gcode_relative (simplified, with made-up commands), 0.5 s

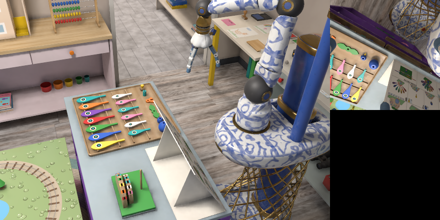R 197 -264 330, 0 0 -100, 0 100 0, 142, tips 0 -82 147, 71 41 147, -71 41 147. Base. Camera 836 960 1140, -29 -73 -62, -94 35 2

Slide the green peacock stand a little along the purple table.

G91 G1 X60.3 Y47.0 Z0.9 A-1.0 B-0.9 C-8.9 S119.6
M100 (thumb) 0.0 14.7 -0.2
M100 (index) -13.1 -7.6 -0.2
M100 (middle) 13.1 -7.6 -0.1
